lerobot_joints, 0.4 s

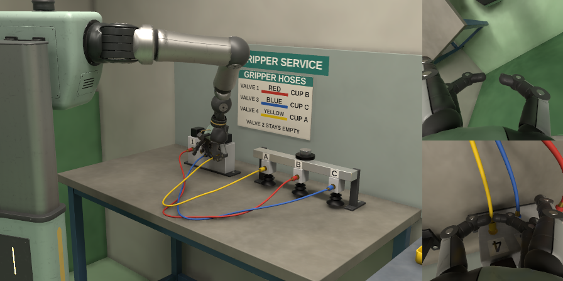R joints 84 58 -113 88 -50 3 55, 552 -361 71, 14 18 -97, 41 88 22, 1, tips 0 -12 128, 23 79 144, 0 7 132, -23 80 144. L joints 97 88 -98 128 -82 0 64, 383 400 232, 9 -8 -99, -40 91 -12, 21, tips 0 20 129, 23 -101 130, 0 -19 131, -23 -103 129. Torso joints 877. Base. Camera -1256 -940 645, 92 30 -25, 31 -95 0
{"right_j1.pos": 84.0, "right_j2.pos": 58.2, "right_j3.pos": -112.6, "right_j4.pos": 88.0, "right_j5.pos": -49.8, "right_j6.pos": 2.9, "right_j7.pos": 55.3, "right_grip.pos": 1, "right_thumb_x.pos": 0.0, "right_thumb_y.pos": -11.7, "right_thumb_z.pos": 128.3, "right_index_x.pos": 23.0, "right_index_y.pos": 79.4, "right_index_z.pos": 144.1, "right_middle_x.pos": 0.0, "right_middle_y.pos": 7.2, "right_middle_z.pos": 131.7, "right_ring_x.pos": -23.0, "right_ring_y.pos": 79.7, "right_ring_z.pos": 144.3, "left_j1.pos": 97.5, "left_j2.pos": 88.1, "left_j3.pos": -97.6, "left_j4.pos": 127.9, "left_j5.pos": -82.3, "left_j6.pos": 0.2, "left_j7.pos": 63.7, "left_grip.pos": 17, "left_thumb_x.pos": 0.0, "left_thumb_y.pos": 20.0, "left_thumb_z.pos": 128.6, "left_index_x.pos": 23.0, "left_index_y.pos": -101.4, "left_index_z.pos": 130.3, "left_middle_x.pos": 0.0, "left_middle_y.pos": -18.7, "left_middle_z.pos": 130.6, "left_ring_x.pos": -23.0, "left_ring_y.pos": -102.6, "left_ring_z.pos": 129.0, "t1.pos": 876.8, "forward.pos": 0.0, "left.pos": 0.0, "turn_left.pos": 0.0}

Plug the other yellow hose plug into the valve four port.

{"right_j1.pos": 83.9, "right_j2.pos": 58.2, "right_j3.pos": -112.7, "right_j4.pos": 88.1, "right_j5.pos": -49.9, "right_j6.pos": 2.9, "right_j7.pos": 55.3, "right_grip.pos": 17, "right_thumb_x.pos": 0.0, "right_thumb_y.pos": -19.6, "right_thumb_z.pos": 129.2, "right_index_x.pos": 23.0, "right_index_y.pos": 103.1, "right_index_z.pos": 129.4, "right_middle_x.pos": 0.0, "right_middle_y.pos": 18.4, "right_middle_z.pos": 130.5, "right_ring_x.pos": -23.0, "right_ring_y.pos": 102.0, "right_ring_z.pos": 129.9, "left_j1.pos": 97.5, "left_j2.pos": 88.0, "left_j3.pos": -97.7, "left_j4.pos": 127.8, "left_j5.pos": -82.3, "left_j6.pos": 0.2, "left_j7.pos": 63.7, "left_grip.pos": 17, "left_thumb_x.pos": 0.0, "left_thumb_y.pos": 20.3, "left_thumb_z.pos": 128.7, "left_index_x.pos": 23.0, "left_index_y.pos": -102.9, "left_index_z.pos": 129.3, "left_middle_x.pos": 0.0, "left_middle_y.pos": -18.3, "left_middle_z.pos": 131.0, "left_ring_x.pos": -23.0, "left_ring_y.pos": -102.5, "left_ring_z.pos": 129.4, "t1.pos": 876.9, "forward.pos": -0.2, "left.pos": 0.1, "turn_left.pos": 0.0}
